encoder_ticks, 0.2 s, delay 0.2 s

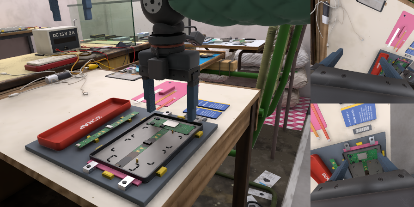R joints 89 26 -90 111 88 -90 91, 661 47 49, 0 0 -100, -11 -99 0, 87. L joints 108 59 -95 99 100 -99 40, 778 400 235, 0 0 -100, 0 -100 0, 110. Torso joints 457. Camera 239 -161 253, 80 46 -37, 48 -88 -6
3060,2348,1027,3315,3054,1024,3088,87,3275,2717,973,3169,3191,922,2505,110,457

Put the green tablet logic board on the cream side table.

3047,2346,1019,3313,3039,1032,3089,38,3275,2717,973,3169,3190,922,2505,110,457
